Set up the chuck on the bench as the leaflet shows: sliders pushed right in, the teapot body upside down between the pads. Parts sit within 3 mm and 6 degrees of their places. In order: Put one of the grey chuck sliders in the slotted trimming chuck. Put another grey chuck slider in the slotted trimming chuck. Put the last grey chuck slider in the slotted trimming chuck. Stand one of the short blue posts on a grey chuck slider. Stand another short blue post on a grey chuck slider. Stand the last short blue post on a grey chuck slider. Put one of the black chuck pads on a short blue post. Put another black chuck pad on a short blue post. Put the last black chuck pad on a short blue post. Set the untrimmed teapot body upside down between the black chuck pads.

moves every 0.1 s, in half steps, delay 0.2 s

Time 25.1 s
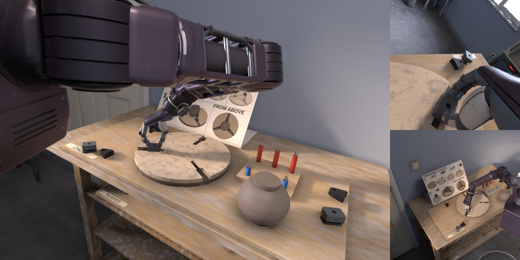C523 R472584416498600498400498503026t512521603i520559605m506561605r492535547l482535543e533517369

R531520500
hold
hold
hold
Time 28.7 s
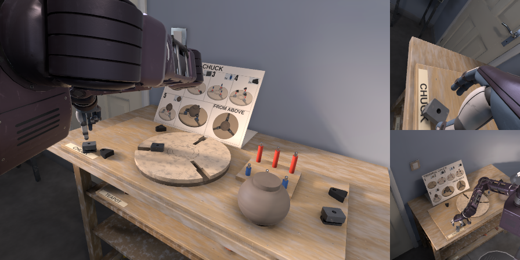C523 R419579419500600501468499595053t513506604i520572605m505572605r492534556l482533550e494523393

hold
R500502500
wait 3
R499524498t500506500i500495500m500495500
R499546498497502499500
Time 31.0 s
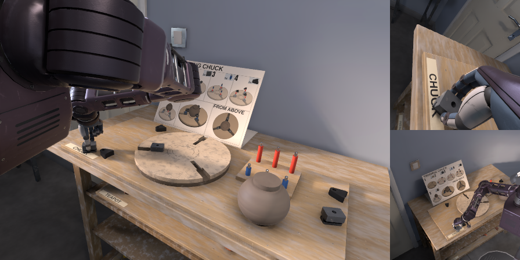C523 R420590418500600499468501595024t513520604i519557605m505557605r492534553l483533548e493531391

R572452521496484498500
R605468528493478497500r500500498l500500498
R619482531493476497500e600448460
R622490532493474497500e588450456
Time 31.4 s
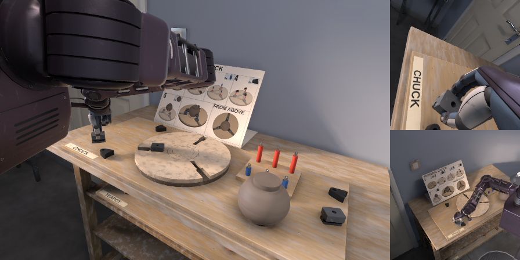C523 R430581421501600498461502592024t513520604i519557605m506557605r492534551l482533546e502523390

R622492532493474497500r499501498l500501499e577452454
R620492533492474495500
R623496534492474495500
R620498533494474494500
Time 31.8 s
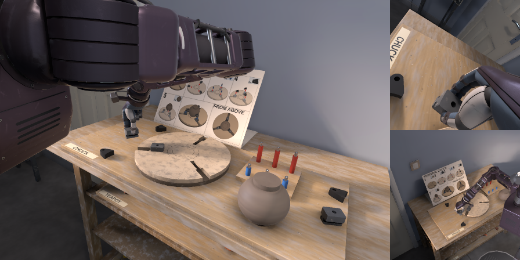C523 R455579428504600493445507583024t513520604i519557605m506557605r492534549l482534544e520513382

R620498533494474494500
R619500531494474494500r500501499l500501499
R621500530494472494500
R618498530496472493500
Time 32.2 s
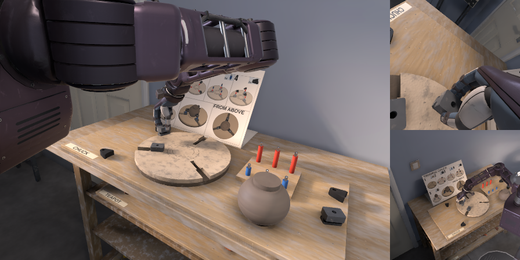C523 R481579435508599490432513572024t513520604i519557605m506557605r491535548l482534544e529508374

R618498530496474493500
R599506525497478495500
R567518517498484497500
R536518508500490496500
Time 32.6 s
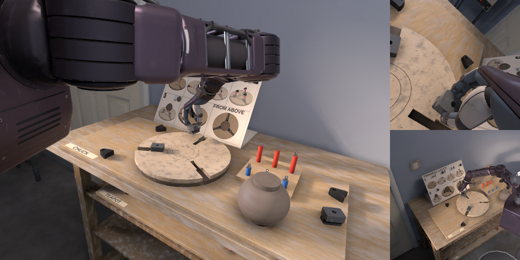C523 R505579441514598488421518558024t513520604i519557605m506557605r491536547l482535543e531513372

R513510501
hold
hold
R497498499
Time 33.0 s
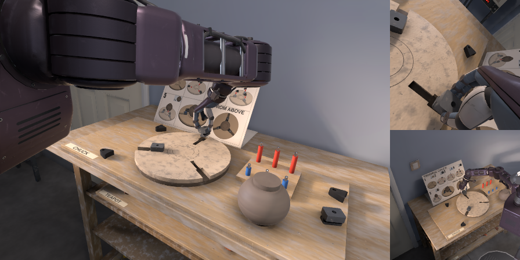C523 R513582443516598489417520553024t513520604i519557605m506557605r491536547l482535543e528516374

R498500501
R497504502502498499500
R497510502503498501500
R497512502503498501500
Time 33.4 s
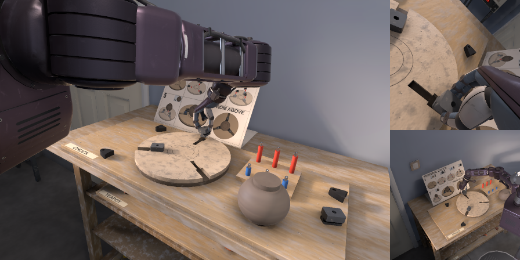C523 R513582443516598489418520553024t513520604i519557605m506557605r491536547l482535543e528516374

R497510499
R496506500
R494502502
R494500502501500502500
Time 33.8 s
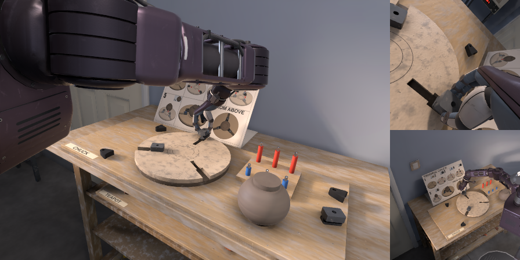C523 R512585444516598490417519552024t513520604i519557605m506557605r491536547l482535543e527518375

R496500498502500503500
R498502497508500509500
R502506496511500514500
R504510495513500518500
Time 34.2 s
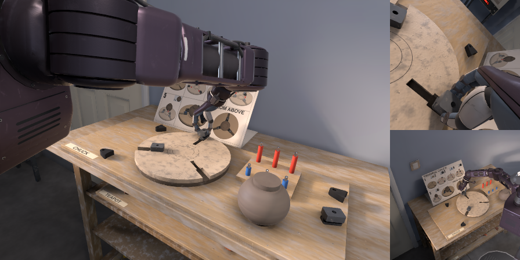C523 R512585444514599491416517552024t513520604i519556605m506556605r491536547l482535543e527519375

R503514493514500515500
R500510493511500510500
R497504492
R493502488e510494494
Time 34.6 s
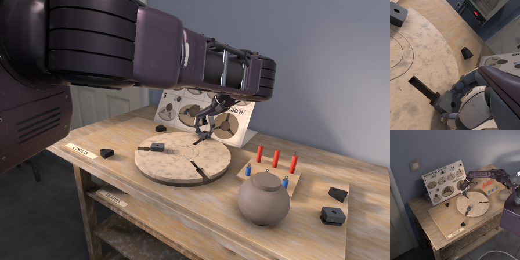C523 R513587443503600501415502553024t513520604i519556605m506556605r491536547l482535543e530523370

R489502483
R483500473
R479500466498500501500
R477500463497500502500
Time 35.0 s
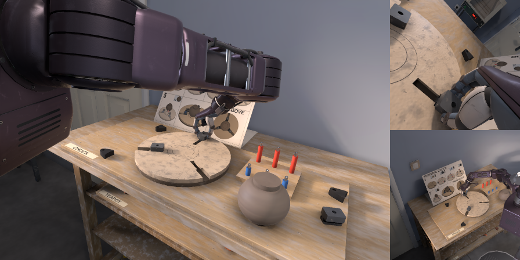C523 R512587441503600502415501553024t513520604i519556605m506556605r491536547l482535543e532522368

R478500464t504530489i499486496
R482500471
R484500479
R490500488
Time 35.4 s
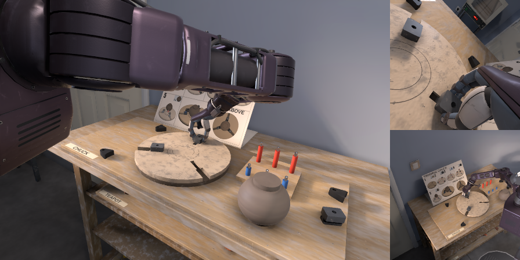C523 R507587435502600500415501553024t513520604i520556605m506556605r491536547l482535543e536521363

R493500493
hold
R498500497
hold
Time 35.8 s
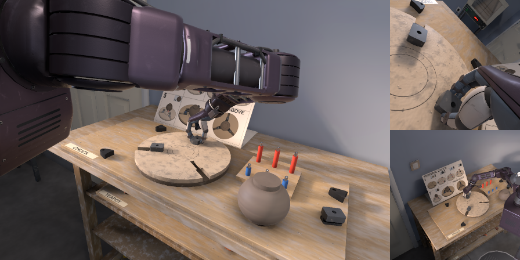C523 R506587432502600500415501553024t513520604i520556605m506556605r491536547l482535543e538520361

hold
Rt503523492i499490497m499489496
Rt501508498i500496499m499496499
Rt500499500i500501500m500501500
Rt500497500i500503500m500503500
Rt500496500i500505500m501505500
Rt500486500i500516500m500516500r500500503l500499503
Rt500488500i499518500m500514500r500499503
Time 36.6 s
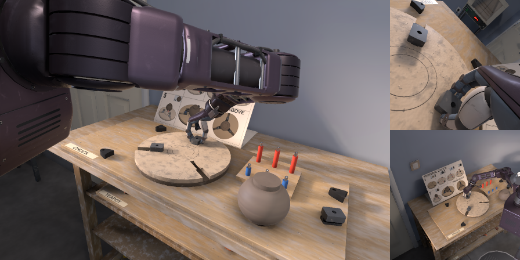C523 R506587432502600500415501553029t513517604i520558605m506559605r491536547l482535543e538520361

Rt500493500i499517499m499511500r500500504l500498505
Ri499508499m499506500r500500503l500500503
Ri500498500m499504500r500500503
Ri500494501l501500501
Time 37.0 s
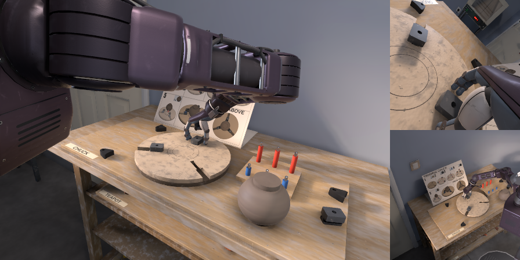C523 R506587432502600500415501553055t513506605i520576605m506572605r492535550l482534546e538520361

Rm499501500r500500502l500500501
R497494499l500500501
R499470498m500499500r500500501l500500501
R505446492500502500500m501497500r500499501
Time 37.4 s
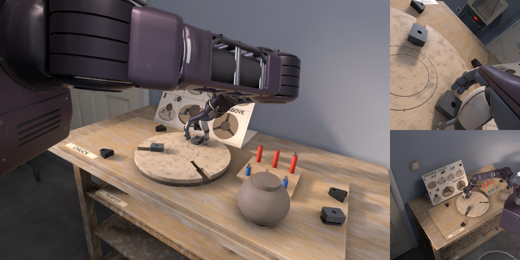C523 R506587432502600500415501553056t513506604i520573606m505575605r492535554l482534549e538520361

R527440469500512500500
R554450440500524500500e545462422
R575468417500532500500e549466398
R583484407498536501500e542476383
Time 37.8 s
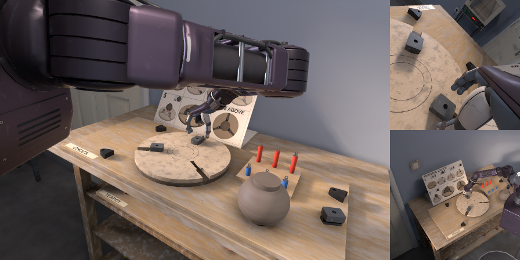C523 R510578428502600500418501558054t513506604i519572606m505573605r492534555l482533549e544514352

R587494405498536501500e532486383
R588494407500536500500
R588494404500538500500
R587496405500538500500
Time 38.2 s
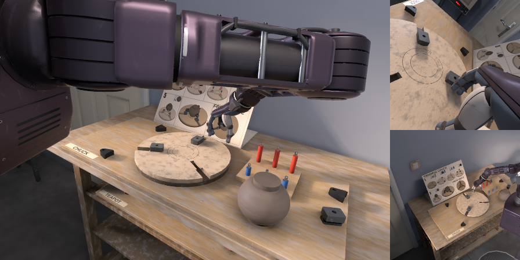C523 R525575412501600500433501574054t513506604i519572606m506573605r492534555l482533549e550510335

R588498404498538501500
R588498407500536500500
R588498407500536500500
R588498407500538500500
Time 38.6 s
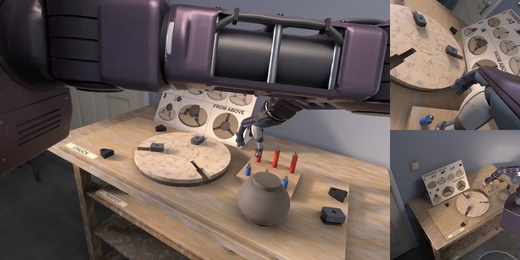C523 R543574393501600500455501589054t513506604i519572606m506573605r492534555l482533549e551508311

R589500406500538500500
R588502404500538500500
R586512408500536500500e480506446
R582522413500534500500
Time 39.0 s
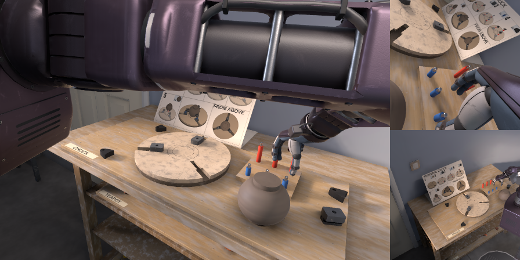C523 R562574373500600500480500598054t513506604i519572606m506573605r492534555l482533549e547505294

R567524430500528500500
R550518447499522498500
R524508475
R509502492499504498500
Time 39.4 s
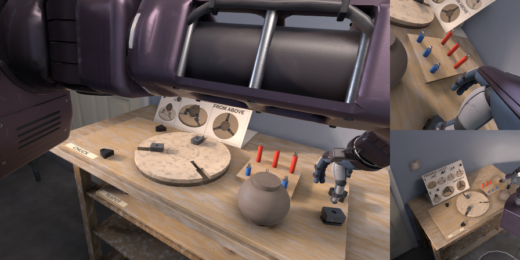C523 R578578356499600501504499600054t513506604i519572606m506573605r492534555l482533549e543506285

hold
hold
hold
hold
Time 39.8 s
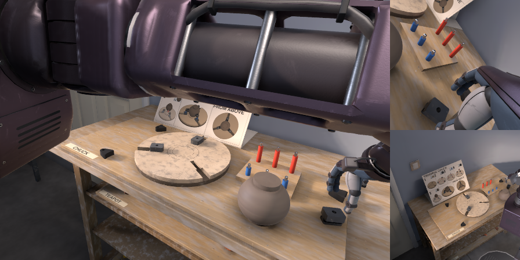C523 R582579352500600500509500600054t513506604i519572606m506573605r492534555l482533549e542506284

hold
R496498505
hold
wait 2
R498522501498500501500t500505500i500496500m500495500l501499501
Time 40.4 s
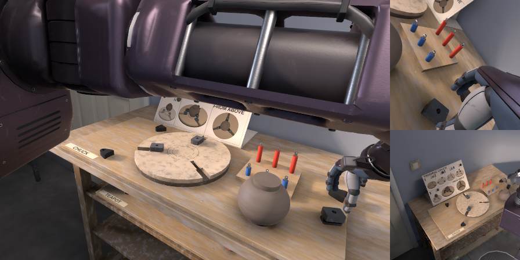C523 R582579352500600500509500600054t513506604i519572606m506573605r492534555l482533549e543506284

R498546501498502501500
R499554503m500495500
R498548501t500504500i500496500m500495500
R498528501t500504500i500495500m500495500
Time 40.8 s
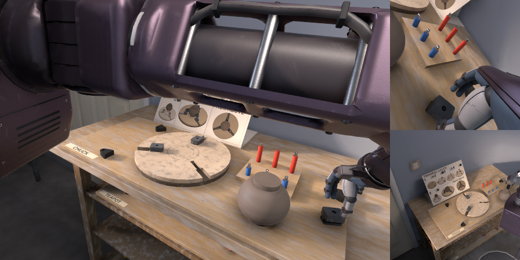C523 R582586352499600500510500600045t513510605i519569606m506568605r492534555l482533550e544508287

Rt500504500m500495500
Rt499504500i500495500m500495500
Rt499504500i500494500m500495500
Rt500504500i500494500m500495500
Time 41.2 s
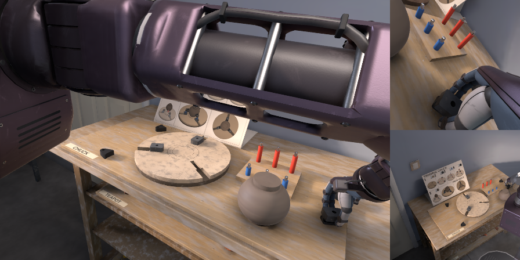C523 R582590352500600500510500600037t513514605i519564606m505563605r492534555l482533550e544510288

Rt500504500i500494500m500495500
Rt500504500i500494500m500495500
Rt500501500i500498500m500499500
Rt501512497i500494498m500496498l500500499
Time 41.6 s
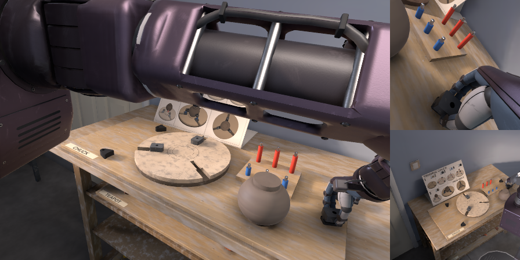C523 R582590352500600500510500600027t512517605i520557606m506557605r492534555l482533550e544510288

Rt502524493i499490496m499491496r500500497l500500498
Rt503531489i498485495m499487494
Rl501500498
Ri498484495m499486494r500500498l501501498
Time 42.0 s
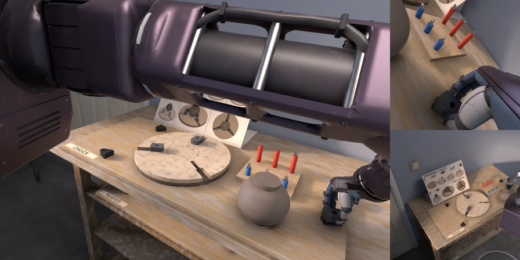C523 R582590352500600500510500600024t512519604i520556605m505557605r492534553l482533549e544510288

R493484504500496500500r500500498
R485460507499490498500r500500498l500500498
R468438513497476499500
R447428524497458499500r500500498l500500498
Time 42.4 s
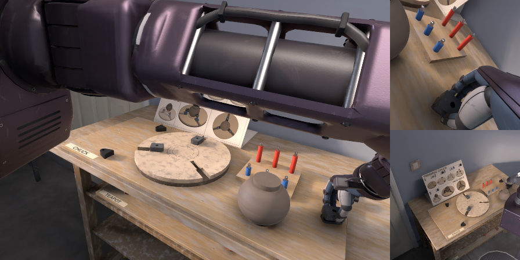C523 R582588353500600500508500600024t512519604i519556605m504556605r492534551l483533547e544510288

R432426531497444499500
R425428535494438499500
R424430536494436499500r500501498l500501499
R425434538496436500500
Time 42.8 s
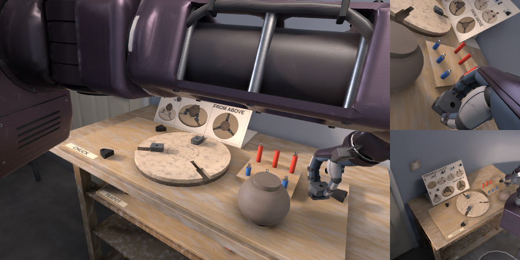C523 R571574357501600498478502597024t512519604i519556605m504556605r492534549l482533545e543506285

R424440536496434500500
R422454537497434499500
R424474536496436498500r500501499l500501499
R424490536496438498500
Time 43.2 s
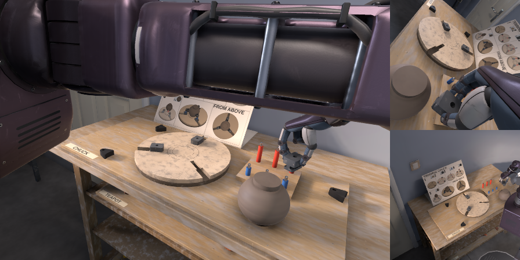C523 R554560365505600495433506574024t512519604i519556605m504556605r492535548l482534544e546505291

R423508535498438497500
R423524535500438496500
R421536533500436496500
R424540534501436497500
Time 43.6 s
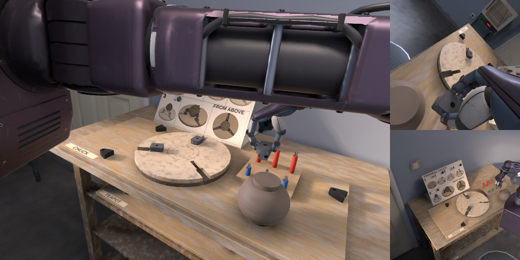C523 R541560371509600496410509543024t512519604i519556605m504556605r492536547l482535543e549506300

R424542534501436497500e511510581
R425542531500438496500e506506588
R423542532500438496500
R423542532501438494500
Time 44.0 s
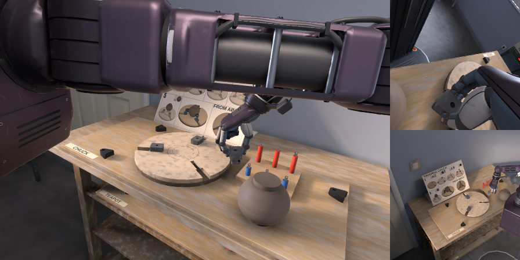C523 R526569378512599501401512500024t512519604i519556605m504556605r492536547l482535543e551508315

R434542527501446497500
R451542519501460497500
R469536510502474499500
R486518504
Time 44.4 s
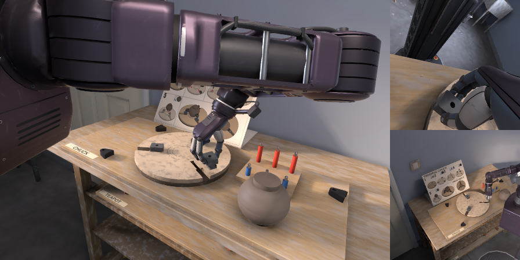C523 R512578384513599506409515460024t512519604i519556605m504556605r492536547l482535543e550511334

R496504500
hold
hold
hold
